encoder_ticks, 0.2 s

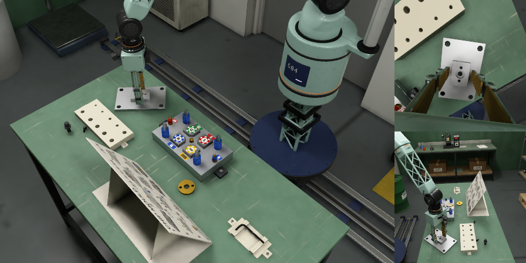R joints 26 49 102 0 29 15, 738 -350 42, 0 0 -100, -66 -76 0, 74. Torso joints 167. Base. Camera 1390 741 1198, -44 -50 -75, -74 67 -1
2347,2605,3205,2045,2382,2217,74,167,0,0,2048

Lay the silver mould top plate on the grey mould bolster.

2347,2605,3205,2045,2382,2217,34,167,0,0,2048
